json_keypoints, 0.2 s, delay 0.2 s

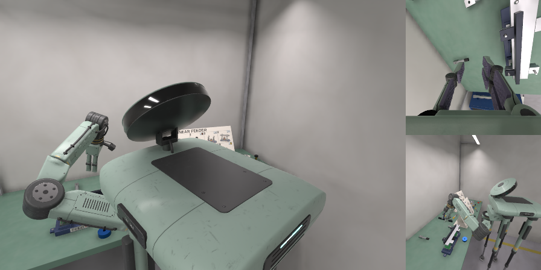R 672 79 1090, 36 7 -93, -78 57 -26, 38. Base. Camera -350 326 1580, 69 -64 -33, -67 -74 3
{"arm": {"points": [629.3, 70.6, 1202.2, 694.8, 62.3, 1097.9, 649.4, 95.7, 1083.0]}, "base": [0.0, 0.0, 0.000]}

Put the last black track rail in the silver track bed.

{"arm": {"points": [680.7, -5.3, 1192.8, 741.8, -30.8, 1088.6, 717.6, 21.1, 1078.0]}, "base": [0.1, 0.0, 0.000]}
